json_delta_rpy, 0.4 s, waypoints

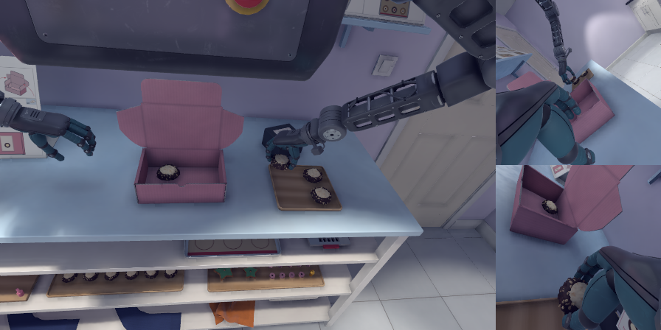R 262 -296 87, 11 -5 -99, 62 78 3, 58, tips 15 9 124, 23 81 125, 6 83 125, -10 42 56. L 218 273 153, 13 -32 -94, 6 95 -32, 62, tips 15 -8 125, 21 -86 126, 4 -86 125, -13 -86 122. Base. Camera -376 -10 624, 74 -21 -64, -16 -98 13

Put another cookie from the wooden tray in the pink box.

{"right": {"position": {"x": -29.7, "y": 124.2, "z": 41.0}, "rotation": {"roll": 0.3, "pitch": 0.3, "yaw": 21.4}, "grip": 0.45, "thumb": {"thumb_x": 0.9, "thumb_y": 17.6, "thumb_z": -1.8}, "index": {"index_x": -0.8, "index_y": -6.9, "index_z": -0.7}, "middle": {"middle_x": 0.0, "middle_y": -10.3, "middle_z": -1.9}, "ring": {"ring_x": 0.0, "ring_y": -0.2, "ring_z": 0.0}}, "left": {"position": {"x": 0.3, "y": 0.7, "z": 0.8}, "rotation": {"roll": 0.6, "pitch": 0.1, "yaw": 0.0}, "thumb": {"thumb_x": 0.1, "thumb_y": 0.3, "thumb_z": 0.0}, "index": {"index_x": 0.0, "index_y": -0.2, "index_z": 0.0}, "middle": {"middle_x": 0.0, "middle_y": -0.2, "middle_z": 0.0}, "ring": {"ring_x": 0.0, "ring_y": -0.2, "ring_z": 0.0}}, "base": {"forward": -0.2, "left": -0.1, "turn_left": 0.0}}
